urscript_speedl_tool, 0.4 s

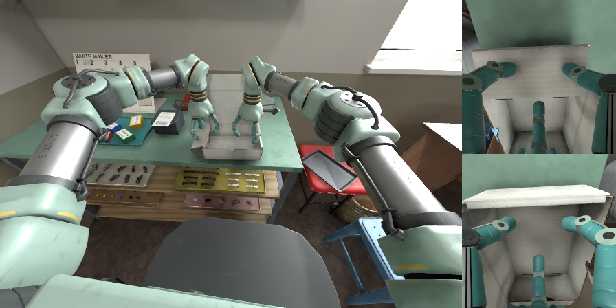R 73 411 504, 0 100 0, -56 0 -83, 67, tips 0 -41 147, 36 20 146, -36 21 147. L -114 408 521, 0 100 0, -44 0 90, 67, tips 0 42 147, 36 -20 146, -36 -21 146. Base. Head 7 46. Camera 489, 0 72 69, 100 0 0

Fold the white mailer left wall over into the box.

speedl(in_tool([0.001, 0.001, -0.001, 0.00, 0.00, 0.00]), a=5) # right
rq_move(135) # right
set_thumb([0.000, 0.000, 0.000]) # right
set_index([0.000, 0.000, 0.000]) # right
set_middle([0.000, 0.000, 0.000]) # right
speedl(in_tool([0.001, -0.001, 0.012, 0.00, 0.00, 0.00]), a=5) # left
rq_move(134) # left
set_thumb([0.000, 0.000, 0.000]) # left
set_index([0.000, 0.000, 0.000]) # left
set_middle([0.000, 0.000, 0.000]) # left
set_base([0.000, 0.000, 0.000])
set_head([0.00, 0.00])
